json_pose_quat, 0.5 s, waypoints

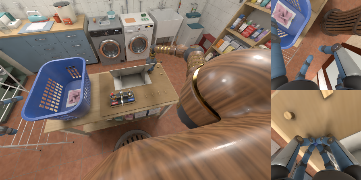R 730 -574 829, 0 0 -100, 0 100 0, 13, tips 0 -16 178, 15 0 178, 0 16 178, -17 0 178. L 383 413 1251, -2 -15 -99, -40 -90 15, 33, tips 0 27 179, 146 0 158, 0 -27 179, -146 0 157. Base. Head -28 58. Camera 96 -32 1654, 46 -25 -85, -47 -88 0
{"right": {"position": [0.730, -0.574, 0.829], "rotation": [0.002, -0.001, 1.000, 0.001], "gripper": 0.013, "thumb": [0.000, -0.016, 0.178], "index": [0.015, 0.000, 0.178], "middle": [0.000, 0.016, 0.178], "ring": [-0.017, 0.000, 0.178]}, "left": {"position": [0.383, 0.413, 1.251], "rotation": [0.076, 0.975, -0.206, 0.006], "gripper": 0.033, "thumb": [0.000, 0.027, 0.179], "index": [0.146, 0.000, 0.158], "middle": [0.000, -0.027, 0.179], "ring": [-0.146, 0.000, 0.157]}, "base": [0.000, 0.000, 0.000], "head": [-0.489, 1.016]}

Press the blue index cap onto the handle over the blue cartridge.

{"right": {"position": [0.729, -0.574, 0.866], "gripper": 0.000, "thumb": [0.000, 0.002, 0.167], "index": [-0.011, 0.000, 0.160], "middle": [0.000, -0.012, 0.160], "ring": [0.010, 0.000, 0.160]}, "left": {"gripper": 0.034, "middle": [0.000, -0.027, 0.178], "ring": [-0.146, 0.000, 0.158]}}
